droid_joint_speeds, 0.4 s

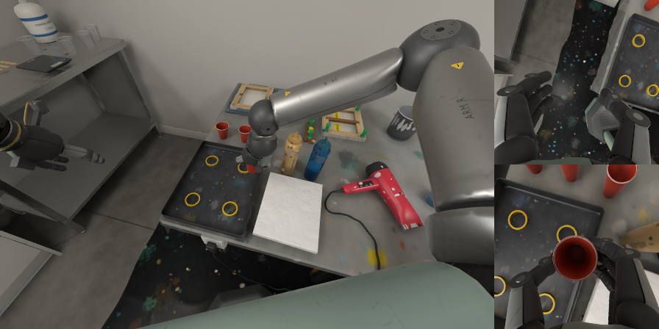R joints 106 26 -121 114 -62 -24 -91, 569 -125 109, 47 -3 -88, -8 -100 -1, 47, tips 0 -34 145, 23 24 147, 0 31 147, -23 22 147. L joints 119 72 -104 118 -78 1 -146, 537 353 265, 40 -9 -91, -21 -98 1, 77, tips 0 48 145, 23 -46 147, 0 -46 147, -23 -46 147. Torso joints 667. Base. Camera 130 -13 648, 62 -12 -78, -19 -98 0

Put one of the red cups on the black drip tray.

[-0.05, -0.06, 0.01, -0.17, 0.05, 0.03, -0.09, 0.74, 0.000, 0.000, 0.000, 0.000, 0.000, 0.000, 0.000, 0.000, 0.000, 0.000, 0.000, 0.000, 0.00, 0.00, 0.00, 0.00, 0.00, 0.00, 0.00, 0.39, 0.000, 0.000, 0.000, 0.000, 0.000, 0.000, 0.000, 0.000, 0.000, 0.000, 0.000, 0.000, 0.000, 0.000, 0.000, 0.000]
